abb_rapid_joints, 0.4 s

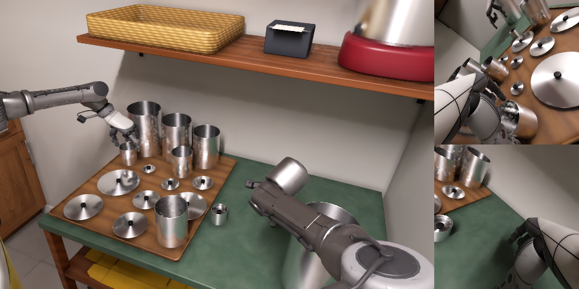R joints 85 34 -92 89 59 -43 54, 738 32 104, 0 0 -100, 82 57 0, 57, tips 10 1 134, 16 101 135, 7 47 80, -11 43 71. L joints 26 83 -28 77 117 -61 -72, 583 630 79, 15 9 -98, -55 84 0, 53, tips 11 -3 134, 16 -98 135, 7 -47 80, -11 -44 71. Torso joints 750. Base. Camera 153 -344 733, 58 62 -52, 75 -66 5
T_ROB_R: MoveAbsJ [84.7,34.4,-91.5,89.1,58.8,-43.3,54.1], vmax, fine, tool0;
T_ROB_R: g_MoveTo 57.1;
T_ROB_R: Set_thumb [10.5,0.7,133.6];
T_ROB_R: Set_index [16.4,101.3,135.0];
T_ROB_R: Set_middle [6.6,46.8,80.4];
T_ROB_R: Set_ring [-10.5,43.3,71.2];
T_ROB_L: MoveAbsJ [26.0,82.7,-28.0,76.9,116.5,-60.8,-71.9], vmax, fine, tool0;
T_ROB_L: g_MoveTo 53.2;
T_ROB_L: Set_thumb [10.8,-3.1,133.6];
T_ROB_L: Set_index [15.9,-98.2,135.0];
T_ROB_L: Set_middle [6.9,-46.8,79.9];
T_ROB_L: Set_ring [-10.8,-43.5,70.9];
Set_torso [750.4];
Set_base [0.0,0.0,0.0];

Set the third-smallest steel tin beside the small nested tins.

T_ROB_R: g_MoveTo 57.8;
T_ROB_R: Set_thumb [10.4,-0.2,133.9];
T_ROB_R: Set_index [16.5,101.5,135.0];
T_ROB_R: Set_middle [6.6,46.8,80.5];
T_ROB_R: Set_ring [-10.5,43.3,71.8];
T_ROB_L: MoveAbsJ [25.8,82.3,-28.0,76.7,116.2,-60.6,-72.1], vmax, fine, tool0;
T_ROB_L: g_MoveTo 52.2;
T_ROB_L: Set_thumb [10.6,-4.6,133.6];
T_ROB_L: Set_index [15.9,-96.7,135.0];
T_ROB_L: Set_middle [6.8,-47.2,79.7];
T_ROB_L: Set_ring [-10.8,-43.5,71.0];
